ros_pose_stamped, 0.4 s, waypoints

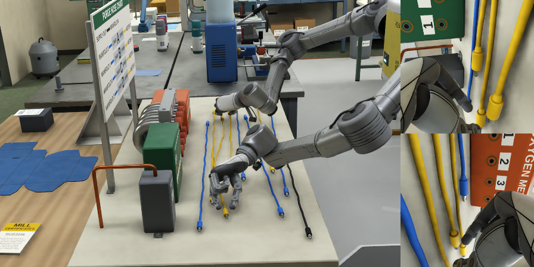R 685 -324 28, 2 -82 -57, 100 0 4, 14, tips 15 28 135, 18 67 135, 7 49 67, -11 47 59. L 702 421 26, 2 82 -57, -100 0 -4, 11, tips 15 -30 134, 17 -67 135, 7 -49 67, -12 -47 60. Base. Camera 703 1628 724, 4 -93 -37, -100 -2 -5
right_pose: {position: {x: 0.6846, y: -0.3243, z: 0.0278}, orientation: {x: 0.636, y: 0.619, z: -0.313, w: 0.339}}
right_gripper: {position: 0.0139}
right_thumb: {thumb_x: 0.0148, thumb_y: 0.0279, thumb_z: 0.1349}
right_index: {index_x: 0.0175, index_y: 0.0675, index_z: 0.1354}
right_middle: {middle_x: 0.0074, middle_y: 0.0486, middle_z: 0.0670}
right_ring: {ring_x: -0.0111, ring_y: 0.0466, ring_z: 0.0595}
left_pose: {position: {x: 0.7018, y: 0.4212, z: 0.0264}, orientation: {x: -0.633, y: 0.622, z: 0.313, w: 0.339}}
left_gripper: {position: 0.0115}
left_thumb: {thumb_x: 0.0152, thumb_y: -0.0301, thumb_z: 0.1344}
left_index: {index_x: 0.0166, index_y: -0.0666, index_z: 0.1354}
left_middle: {middle_x: 0.0070, middle_y: -0.0488, middle_z: 0.0672}
left_ring: {ring_x: -0.0116, ring_y: -0.0471, ring_z: 0.0602}
base: {forward: 0.0000, left: 0.0000, turn_left: 0.000}

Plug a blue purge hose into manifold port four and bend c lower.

right_pose: {position: {x: 0.6294, y: -0.3576, z: 0.0854}, orientation: {x: 0.636, y: 0.618, z: -0.313, w: 0.339}}
right_gripper: {position: 0.0081}
right_thumb: {thumb_x: 0.0149, thumb_y: 0.0324, thumb_z: 0.1343}
right_index: {index_x: 0.0165, index_y: 0.0680, index_z: 0.1354}
right_middle: {middle_x: 0.0069, middle_y: 0.0461, middle_z: 0.0772}
right_ring: {ring_x: -0.0111, ring_y: 0.0438, ring_z: 0.0694}
left_pose: {position: {x: 0.7108, y: 0.3995, z: 0.0841}, orientation: {x: -0.633, y: 0.621, z: 0.313, w: 0.339}}
left_gripper: {position: 0.0083}
left_thumb: {thumb_x: 0.0153, thumb_y: -0.0331, thumb_z: 0.1344}
left_index: {index_x: 0.0166, index_y: -0.0677, index_z: 0.1354}
left_middle: {middle_x: 0.0071, middle_y: -0.0471, middle_z: 0.0776}
left_ring: {ring_x: -0.0110, ring_y: -0.0447, ring_z: 0.0693}
base: {forward: 0.0001, left: -0.0001, turn_left: 0.000}
